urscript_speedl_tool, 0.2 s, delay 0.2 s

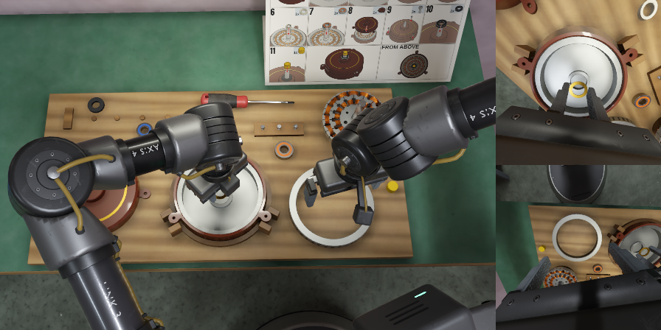R 163 901 308, 0 100 0, -96 0 -28, 110. L -57 1011 349, 0 100 0, 73 0 69, 33. Base. Camera 1088, 0 93 37, 100 0 0

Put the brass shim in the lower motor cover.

speedl(in_tool([0.000, 0.000, 0.000, 0.00, 0.00, 0.00]), a=5) # right
rq_move(0) # right
speedl(in_tool([0.001, 0.001, 0.049, 0.00, 0.00, 0.00]), a=5) # left
rq_move(189) # left
set_base([0.000, 0.000, 0.00])
